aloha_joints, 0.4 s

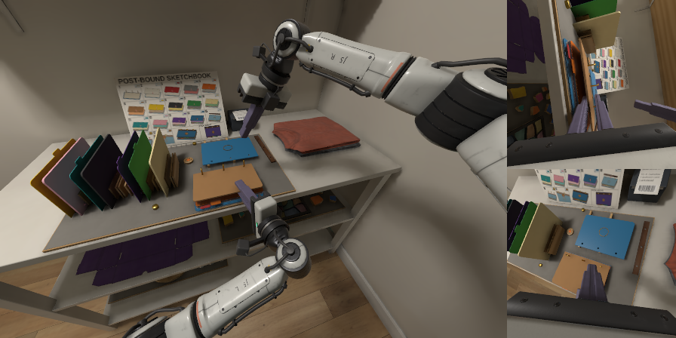R joints 102 15 -88 58 -74 76 -157, 626 -11 177, 20 40 -89, 37 -87 -31, 0. L joints 23 -9 -64 90 -66 -96 161, 518 10 46, 90 41 -14, 13 4 99, 16. Torso joints 281. Base. Camera 154 -6 438, 75 -5 -66, -7 -100 0
[0.396, -0.163, -1.121, 1.573, -1.157, -1.669, 2.818, 0.13, 1.782, 0.267, -1.531, 1.014, -1.290, 1.321, -2.733, 0.00, 0.281, 0.000, 0.000, 0.000]

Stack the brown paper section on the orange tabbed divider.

[0.418, -0.160, -1.212, 1.597, -1.136, -1.767, 2.830, 0.13, 1.782, 0.267, -1.531, 1.014, -1.290, 1.321, -2.733, 0.00, 0.281, 0.000, 0.000, 0.000]
